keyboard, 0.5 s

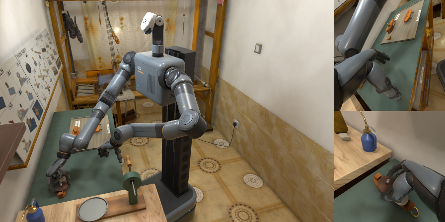R -501 849 798, 30 90 -31, -78 4 -62, 33, tips 18 12 124, 26 78 125, 6 45 64, -14 43 56. L -280 785 943, 0 100 -1, 89 0 -45, 96, tips 16 13 122, 29 -106 123, 6 -107 124, -13 -40 67. Base. Camera 872, 1 47 88, 100 -2 0

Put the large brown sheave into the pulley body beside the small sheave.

R> z5 thumb -2 -19 2 index 2 19 3 L> x36 thumb 0 -16 1 index -1 16 1 middle 0 21 0
